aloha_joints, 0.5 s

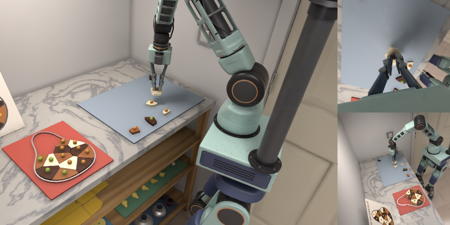R joints -1 39 -40 110 35 44 11, 427 -238 93, 0 -1 -100, -94 -33 0, 12. Torso joints 425. Base. Camera -31 780 719, 29 -77 -56, -90 -42 10
[-0.014, 0.674, -0.702, 1.924, 0.618, 0.763, 0.192, 0.09, 0.425, 0.000, 0.000, 0.000]

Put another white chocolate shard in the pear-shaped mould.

[-0.289, 0.614, -0.633, 1.938, 0.518, 0.752, 0.187, 0.00, 0.425, 0.000, 0.000, 0.000]
